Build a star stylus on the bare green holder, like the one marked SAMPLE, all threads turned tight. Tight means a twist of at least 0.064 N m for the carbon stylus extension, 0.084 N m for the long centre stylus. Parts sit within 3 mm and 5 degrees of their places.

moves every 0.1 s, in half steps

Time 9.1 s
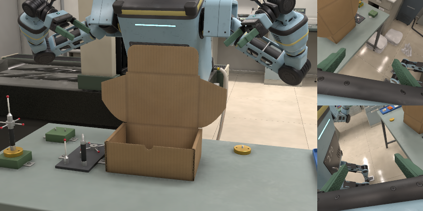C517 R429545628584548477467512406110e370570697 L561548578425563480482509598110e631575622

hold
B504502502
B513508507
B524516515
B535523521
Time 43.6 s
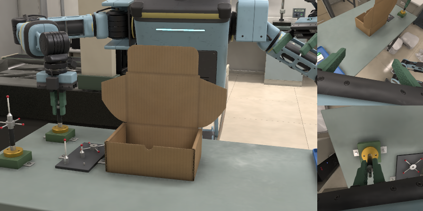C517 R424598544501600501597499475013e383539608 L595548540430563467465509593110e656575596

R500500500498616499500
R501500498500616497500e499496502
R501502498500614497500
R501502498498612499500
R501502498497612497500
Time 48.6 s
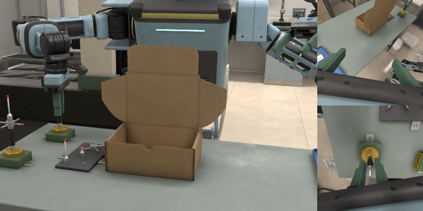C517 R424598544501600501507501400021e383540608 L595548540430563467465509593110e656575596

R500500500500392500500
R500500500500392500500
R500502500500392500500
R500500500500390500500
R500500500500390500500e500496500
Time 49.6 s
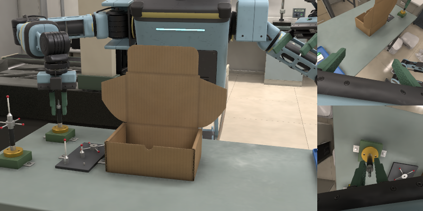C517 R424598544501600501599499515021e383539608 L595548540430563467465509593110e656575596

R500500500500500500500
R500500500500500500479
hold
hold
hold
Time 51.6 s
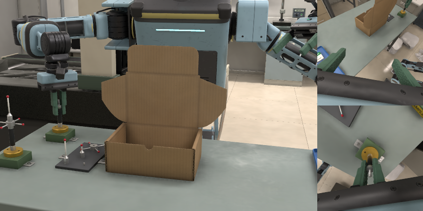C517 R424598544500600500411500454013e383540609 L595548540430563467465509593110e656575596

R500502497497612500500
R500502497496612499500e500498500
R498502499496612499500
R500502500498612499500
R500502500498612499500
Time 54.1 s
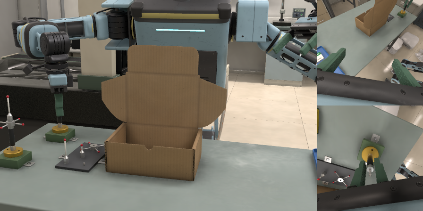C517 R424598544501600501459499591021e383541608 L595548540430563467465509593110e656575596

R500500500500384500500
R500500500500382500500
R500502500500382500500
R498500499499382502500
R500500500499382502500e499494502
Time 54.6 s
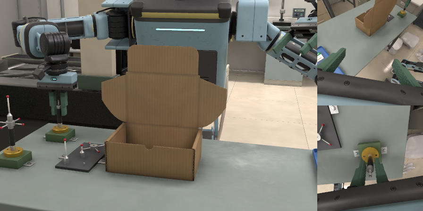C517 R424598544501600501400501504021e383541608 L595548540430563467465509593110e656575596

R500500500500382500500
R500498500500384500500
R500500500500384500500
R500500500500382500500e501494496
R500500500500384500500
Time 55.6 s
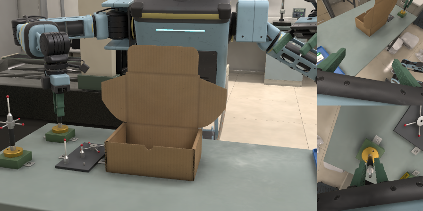C517 R424598544501600501557500418021e383540608 L595547540430563467465509593110e656575596

R500500500499384502500
R500502500500382500500
R500500500500382500500
R500500500500392500500e499496502
R500500500500432500500
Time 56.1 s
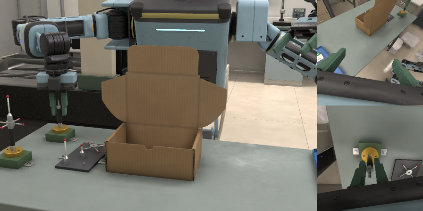C517 R424598544501600501600499506021e383539608 L595548540430563467465509593110e656575596

hold
hold
R500500500500500500500
hold
hold
R500500500500500500479
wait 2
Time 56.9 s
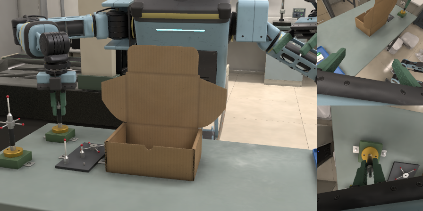C517 R424598544501600501599499511013e383539608 L595548540430563467465509593110e656575596

hold
R500500500500508500500
R500500500500550500500
R500500500500594500500
R500502500498612499500e500496500
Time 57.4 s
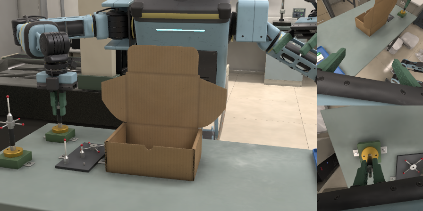C517 R424598544501600501597499475013e383540608 L595548540430563467465509593110e656575596

R500502500498616499500
R501502498500618497500
R501502498500618497500
R501502498497616497500
R501502498497616497500e498498506
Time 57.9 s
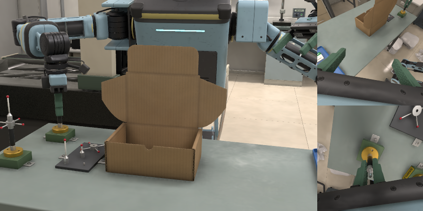C517 R424598544501600500522500402013e383540609 L595547540430563467465509593110e657575596

R501502498497618497500
R500502497497618497500
R500502497497616497500
R500502497496618499500e500498500
R500502497496616499500
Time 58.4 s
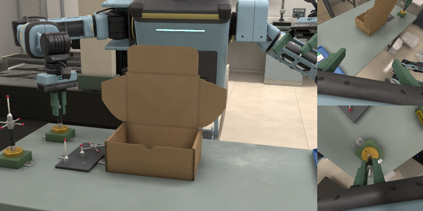C517 R424598544500600500422500437013e383540609 L595548540430563467465509593110e656576596

R500502497496616499500
R498502499497618500500
R498504499498618499500
R498504499498616499500e500498500
R498502499497616500500
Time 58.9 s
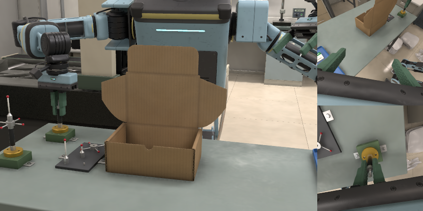C517 R424598544499600500409500541013e383541608 L595547540430563467465509593110e656575596

R500502500497620500500
R500502500498620499500
R502502501500618497500e500500500
R503502503500618497500
R504502501500618497500
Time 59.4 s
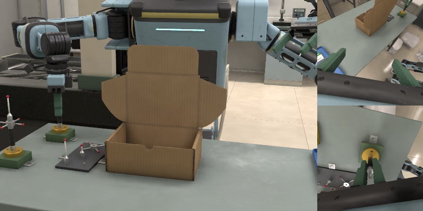C517 R424598544499600500495500600013e383541608 L595547540430563467465509593110e656575596

R503502500500610497500
R500502500498570499500
R499502502500526500500
hold
R500502500500502500500
hold
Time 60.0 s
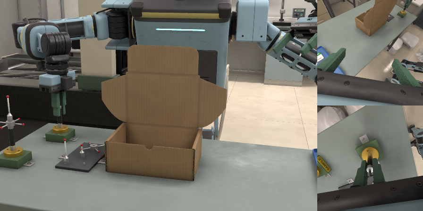C517 R424598544499600501546499589013e383542608 L595548540430563467465509593110e656575596

R500502500500502500523
hold
hold
hold
R500496500500496500500
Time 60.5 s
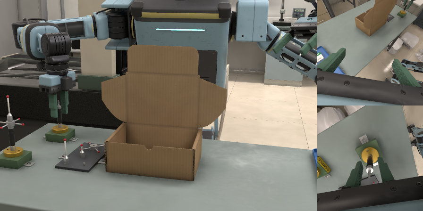C517 R424599544499600501546499589036e383542608 L595548540430563467465509593110e656575596

R500478500500474500500e498482499
R500456500500446500500e498476499
R500442497500424497500
R504438493500408497500
R507448485498402496500
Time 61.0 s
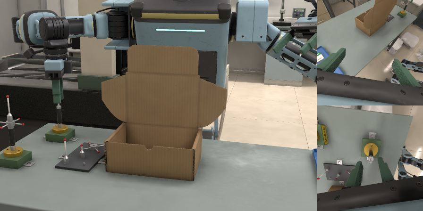C517 R425586543501600500484500599036e383538607 L595547540430563467465509593110e656575596

R509462476496400492500
R510480466492398488500
R515496457487402484500
R518514450483406483500e508508481
R523528447478408482500e511512478
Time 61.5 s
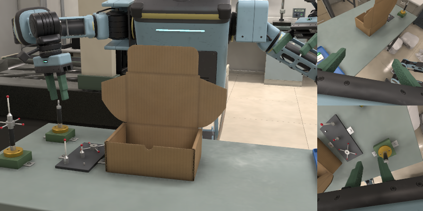C517 R428584532517598496413517547036e385538603 L595548540430563467465509593110e656575596

R528534448474410481500
R534536453471412481500
R540536461466412482500
R550536468462414484500
R553536477457416485500
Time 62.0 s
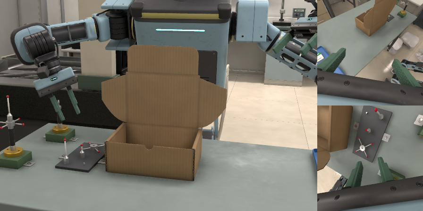C517 R439594521540591490414534462036e388546597 L595548540430563467465509593110e656575596

R559534482455418486500
R557532488453428487500
R555532491455436489500e507528498
R545530493460444492500
R534526494465454495500
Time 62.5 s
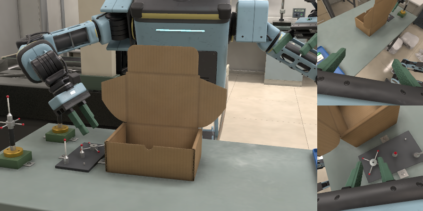C517 R453603518557581485458513410036e391555596 L595548540430563467465509593110e656575596

R522524495471464497500
R513524497478474498500
R506516499488486498500
R503506500496496499500
hold
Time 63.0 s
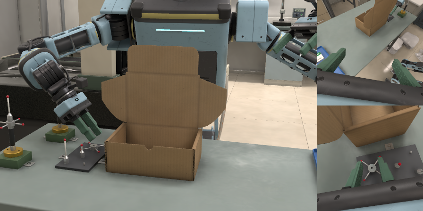C517 R456606517561578484473501404036e392559596 L595548540430563467465509593110e656575596

R499500502500500500500
hold
R500502500
R500514500
R500526500
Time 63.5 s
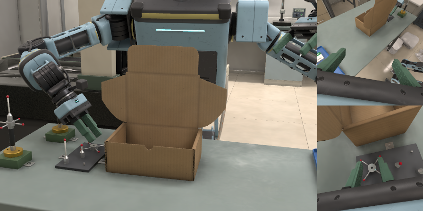C517 R456609517561578484473501404036e392559596 L595548540430563467465509593110e656575596

R499530502
R500526500
R500520500
R500514500
R500508500
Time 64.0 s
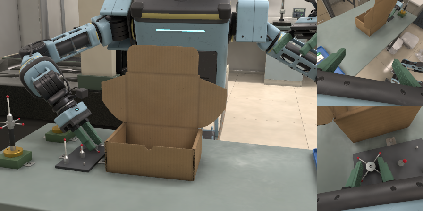C517 R456614517561578484473501404036e393562596 L595548540430563467465509593110e656575596

hold
hold
hold
R500500500500500500476
hold
hold
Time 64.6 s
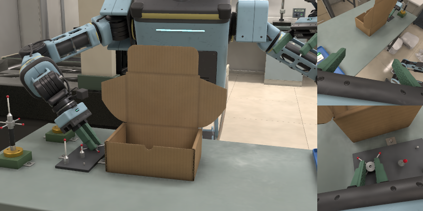C517 R456614517561578484473501404021e393562596 L595548540430563467465509593110e656575596

hold
R500492500
R500480500
R495462503500502500500
R490444509500506503500
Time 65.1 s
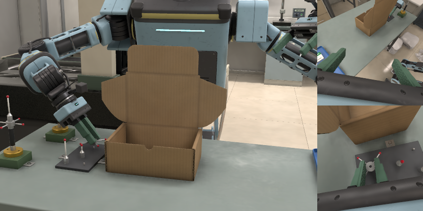C517 R455608518560578483472501404021e392560597 L595548540430563467465509593110e656575596

R477434518502514504500
R466436529502522504500
R457444537503528503500
R454448537503530503500
R455450535500530503500
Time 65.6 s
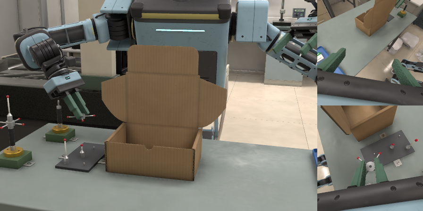C517 R445592526552580471450501413021e384551609 L595548540430563467465509593110e656576596

R455452535500528503500
R457452537500528500500
R455452535500530500500
R455452535498530499500
R457452537498528499500
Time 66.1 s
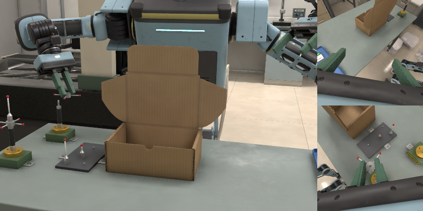C517 R433579536541580457428500431021e379541627 L595548540430563467465509593110e656576596

R459462534497526497500
R465478526497524497500
R475498518497522497500
R483518512498518499500
R489532507498514499500
